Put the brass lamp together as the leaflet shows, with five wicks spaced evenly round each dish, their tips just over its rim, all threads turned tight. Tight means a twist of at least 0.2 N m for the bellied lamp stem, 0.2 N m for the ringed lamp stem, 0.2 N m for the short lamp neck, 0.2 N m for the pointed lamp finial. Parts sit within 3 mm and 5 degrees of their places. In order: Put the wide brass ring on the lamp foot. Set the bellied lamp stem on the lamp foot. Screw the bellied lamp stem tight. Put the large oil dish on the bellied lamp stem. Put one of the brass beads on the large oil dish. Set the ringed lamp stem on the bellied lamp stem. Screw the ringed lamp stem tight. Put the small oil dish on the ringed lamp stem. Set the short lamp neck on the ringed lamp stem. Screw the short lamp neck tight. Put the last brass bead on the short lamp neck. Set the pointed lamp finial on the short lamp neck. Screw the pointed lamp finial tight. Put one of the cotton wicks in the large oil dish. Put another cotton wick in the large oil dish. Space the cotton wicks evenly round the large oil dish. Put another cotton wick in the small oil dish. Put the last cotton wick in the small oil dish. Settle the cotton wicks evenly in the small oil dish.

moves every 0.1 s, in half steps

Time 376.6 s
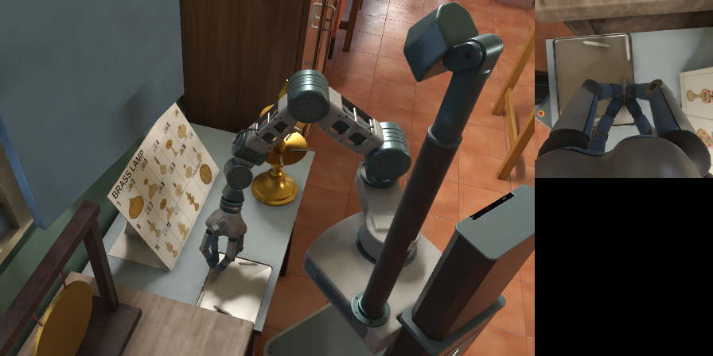C546 R488791451484588455455534583014t500483658i517500658m500517657r483500658e537676488

R500476504
R493486490500498500500
R479496461500494500500
R466506432500492500500
R458512416500490500500
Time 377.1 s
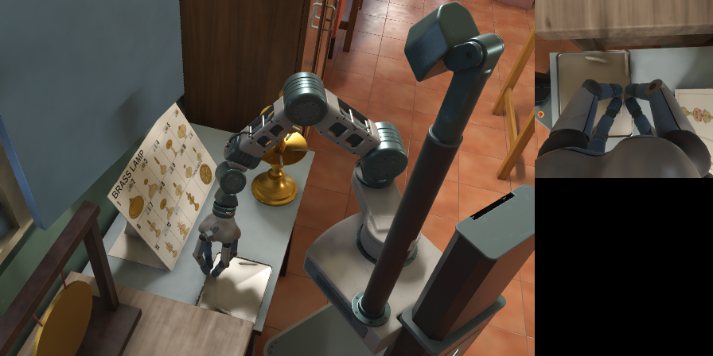C546 R483789442486588454451534580014t500483658i517500658m500517657r483500658e534675484

R460512415500490500500
R472514438500492500500
R484516463
R493510486
R498504496
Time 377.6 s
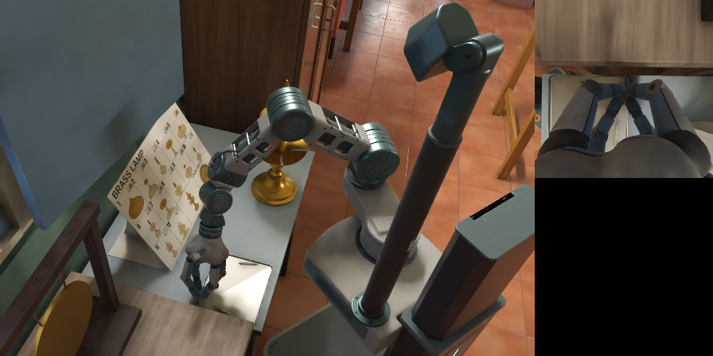C546 R477793430488588454448534578014t500483658i517500658m500517657r483500658e526679475

hold
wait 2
R498508492
R497516484
R500516482500498500500
R505512488
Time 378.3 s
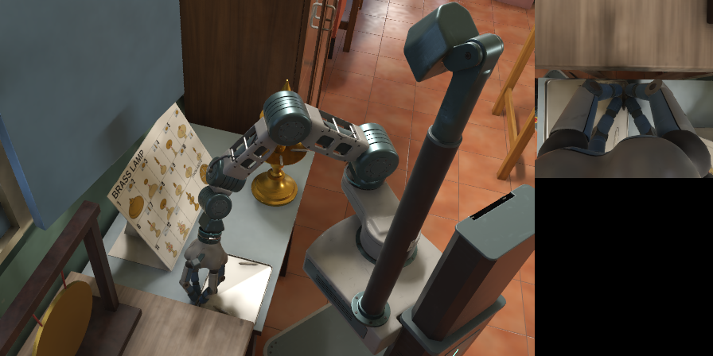C546 R477795427488588454447534578014t500483658i517500658m500517657r483500658e524681473

R510508493
R511506495
R513504496
R514502497
R516500497
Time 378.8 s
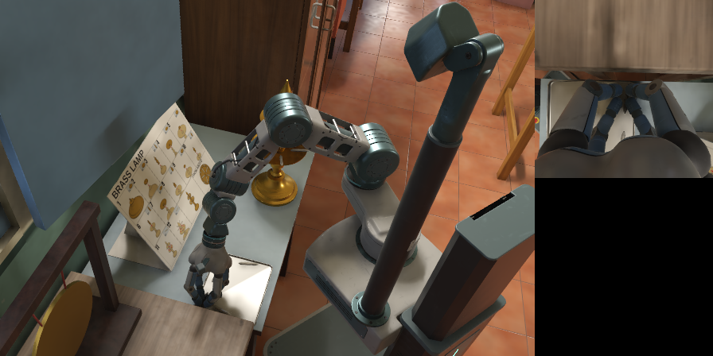C546 R480797426488588454447534578014t500483658i517500658m500517657r483500658e525681472

R514498497
R506490499
R502482504
R500480513
R502484521
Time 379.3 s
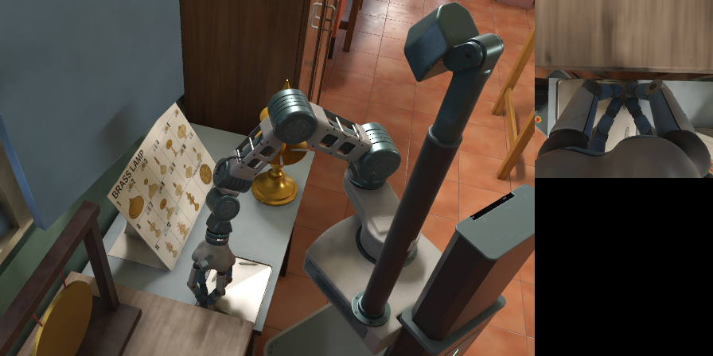C546 R482794427488588454447534578014t500483658i517500658m500517657r483500658e527678473

R501490515
hold
R500500500
hold
hold
hold
